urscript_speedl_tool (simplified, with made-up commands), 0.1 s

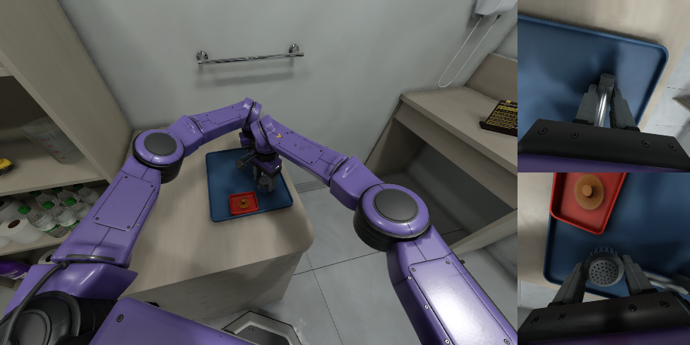R 22 523 436, 0 100 0, -70 0 72, 59. L -13 544 581, 9 100 3, 97 -9 23, 24. Base. Head 16 48. Camera 566, 0 74 67, 100 0 0

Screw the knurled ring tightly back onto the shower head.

right: speedl(in_tool([0.000, 0.000, 0.000, 0.00, 0.01, 2.00]), a=5)
right: rq_move(121)
left: speedl(in_tool([0.000, 0.000, 0.000, 0.00, 0.00, 0.00]), a=5)
left: rq_move(217)
set_base([0.000, 0.000, 0.00])
set_head([0.00, 0.00])
